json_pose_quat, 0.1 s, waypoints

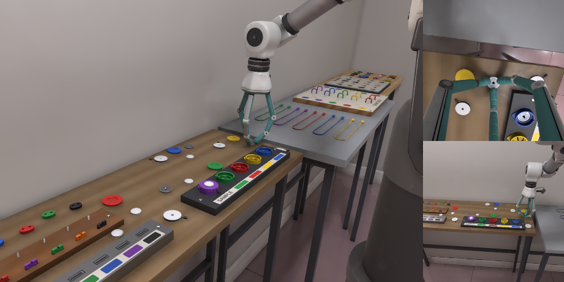R 458 -541 16, 0 0 -100, -93 38 0, 14, tips 0 -13 198, 12 7 198, -11 7 198. Base. Camera 21 338 374, 51 -78 -35, -82 -56 6
{"arm": {"position": [0.458, -0.541, 0.016], "rotation": [0.000, -0.557, 0.831, -0.001], "gripper": 0.014, "thumb": [0.000, -0.013, 0.198], "index": [0.012, 0.007, 0.198], "middle": [-0.011, 0.007, 0.198]}, "base": [0.000, 0.000, 0.000]}

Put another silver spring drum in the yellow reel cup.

{"arm": {"position": [0.450, -0.527, 0.049], "gripper": 0.000, "thumb": [0.000, -0.003, 0.195], "index": [0.001, 0.000, 0.194], "middle": [0.000, 0.000, 0.194]}, "base": [0.000, -0.001, 0.000]}
